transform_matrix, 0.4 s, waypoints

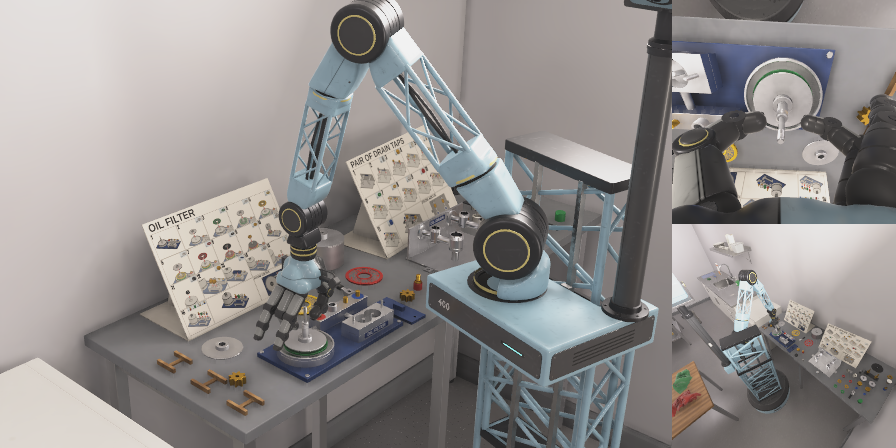R 304 -398 94, -1 -2 -100, 97 26 -2, 42, tips 0 -34 159, 30 114 166, 0 31 161, -30 116 164. Base. Camera 1288 1243 1209, -50 -76 -41, -84 54 1
matrix: -0.257 0.966 -0.013 0.304 0.966 0.257 -0.017 -0.398 -0.013 -0.017 -1.000 0.094; gripper: 0.042; thumb: 0.000 -0.034 0.159; index: 0.030 0.114 0.166; middle: 0.000 0.031 0.161; ring: -0.030 0.116 0.164
base: 0.000 0.000 0.000

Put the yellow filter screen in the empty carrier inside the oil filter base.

matrix: -0.256 0.967 -0.016 0.299 0.967 0.256 -0.015 -0.406 -0.010 -0.019 -1.000 0.148; gripper: 0.047; thumb: 0.000 -0.036 0.158; index: 0.030 0.125 0.157; middle: 0.000 0.034 0.160; ring: -0.030 0.124 0.158
